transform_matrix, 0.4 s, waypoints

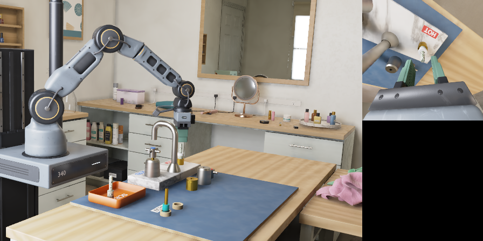R 386 378 147, 1 0 -100, -61 79 -1, 38. Base. Camera 1169 -1075 470, -47 87 -15, 87 48 5
matrix: -0.792 -0.611 0.009 0.386 -0.611 0.792 -0.001 0.378 -0.007 -0.006 -1.000 0.147; gripper: 0.038
base: 0.000 0.000 0.000

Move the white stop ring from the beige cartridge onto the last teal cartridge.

matrix: -0.792 -0.611 0.009 0.386 -0.611 0.792 -0.001 0.377 -0.007 -0.006 -1.000 0.093
